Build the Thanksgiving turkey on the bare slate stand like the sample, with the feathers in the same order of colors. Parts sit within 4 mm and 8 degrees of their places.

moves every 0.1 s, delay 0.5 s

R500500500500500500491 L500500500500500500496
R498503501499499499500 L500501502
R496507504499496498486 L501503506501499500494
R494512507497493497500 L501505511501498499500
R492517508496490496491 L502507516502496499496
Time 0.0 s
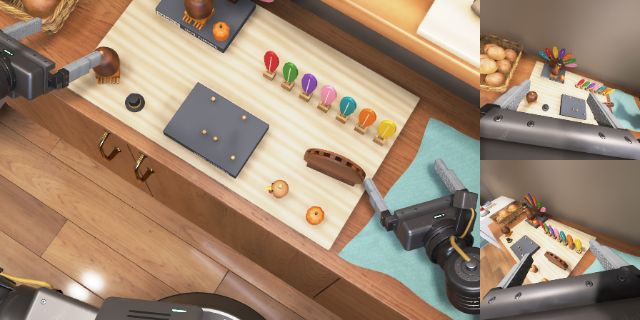C574 R570761320473548584596504529110e629752222 L438734364553555564582483446110e344676300

R491519509495487495500 L503508520503494498500
R490520509494484494491 L504509524505493497495
R490519508493483494500 L503510525505492497500
R490519507493483493490 L503511526505492497496
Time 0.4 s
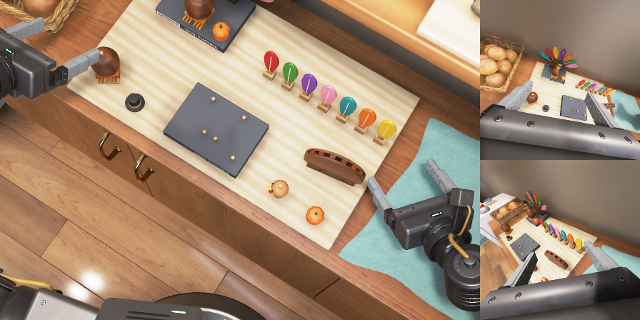C574 R569763321471549582595503532092e629753223 L438735365553555565583484447101e344676301

R491518507493483493500 L502510523505493498500
R492518507493483493491 L502509519504495498496
R492517507493483493500e497488529 L502506515503496499500
R492518506493483493491e499482528 L501504511
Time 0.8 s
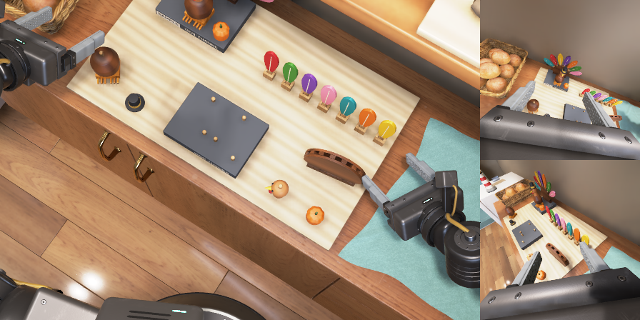C574 R564772325459559570585499552074e627755232 L440739375548549573587483454092e349678310

R492518506494484493500e498480529 L501502506501499499500
R492519506494484493500e495482531
R491518507494484494500e493483531
R492517507494486495500e492484528
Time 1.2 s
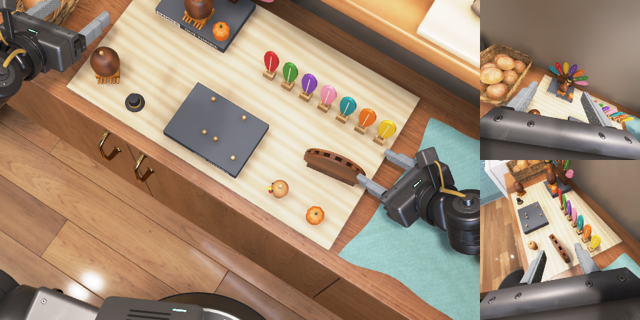C574 R561779328450569552570497571055e624753243 L441743383543544579590484460084e354680317

R494516507495489495500e492486524
R495513506497493496500e493490519
R497508504498496498500e495495511
Re498498504
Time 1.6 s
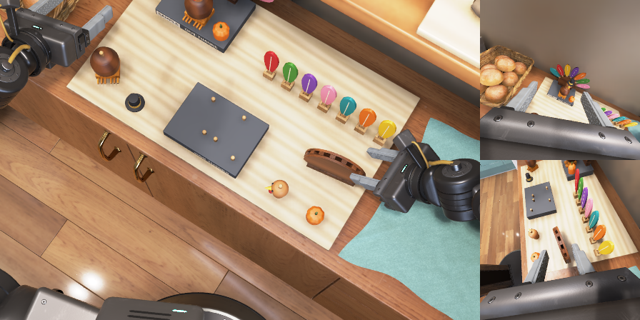C574 R557787330447578534552498585046e623745255 L441743385542543580591483461084e354681318

hold
hold
R500500500
R499502501 L499501499
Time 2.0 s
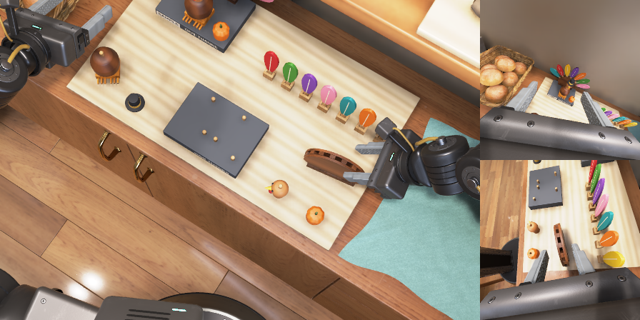C574 R555792333448582524541500591046e620741263 L441744385542543580591483461084e354681318

R495508502 L494504495498503501500
R491514504501500500500 L487509489497506502500
R486522506 L478516482495510503500
R483525507 L473525476493511504500
R484523507 L471536474491511507500
